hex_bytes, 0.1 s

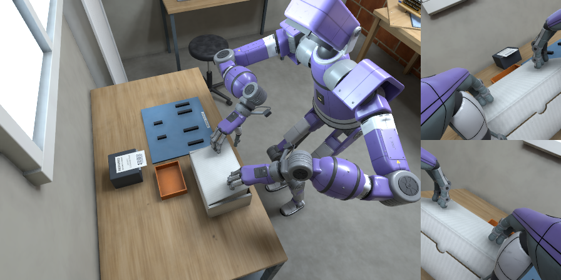R 46 824 613, -12 95 -30, -83 -26 -50, 70, tips 15 5 124, 21 89 125, 4 91 125, -12 89 121. L 92 822 463, -28 95 16, 96 27 9, 59, tips 16 -12 125, 20 -85 125, 4 -87 125, -12 -83 122. Base. Camera 938, -2 79 62, 100 2 0

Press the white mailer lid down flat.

7F27D785B7E57BE7F85A48008388008007EC8008017E980080080E8007F98258618217B68165528008008008008008008017F28008007F4800800800800
